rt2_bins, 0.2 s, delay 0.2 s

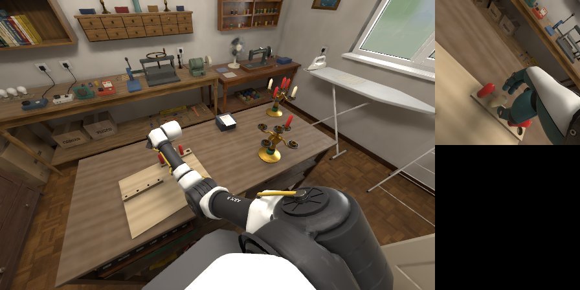R 648 -150 101, 0 0 -100, 99 17 0, 35, tips 15 22 124, 24 72 125, 6 72 125, -10 40 66, -22 39 60. Base. Head -37 46. Camera 57 -51 696, 55 -42 -72, -61 -79 0

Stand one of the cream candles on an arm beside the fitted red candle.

0 128 128 127 128 128 128 163 128 128 128 128 128 128 128 128 128 128 128 128 128 128 128 128 128 128 128 128
